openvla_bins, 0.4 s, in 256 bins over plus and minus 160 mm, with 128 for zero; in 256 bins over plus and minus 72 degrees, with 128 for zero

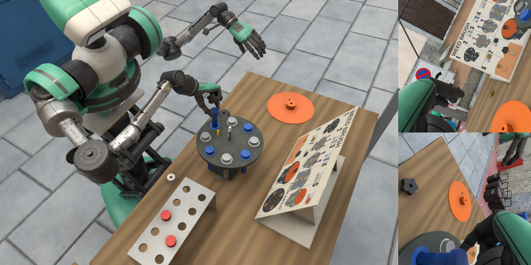R 54 -83 1041, 43 77 48, 59 -64 50, 16, tips 15 25 124, 16 67 126, 6 45 64, -10 42 57, -22 41 52. L 216 -332 1216, 54 62 57, -40 -41 82, 96, tips 15 12 123, 21 -106 124, 4 -106 125, -13 -107 122, -28 -104 102. Base. Camera 966, -5 -65 -76

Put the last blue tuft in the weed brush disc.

129 155 160 128 128 128 2 128 128 128 128 128 128 128 128 128 128 128 128 128 128 128 128 128 128 128 128 128 255 128 128 128 128 128 128 128 128 128 128 128 128 128 128 128 128 128 128
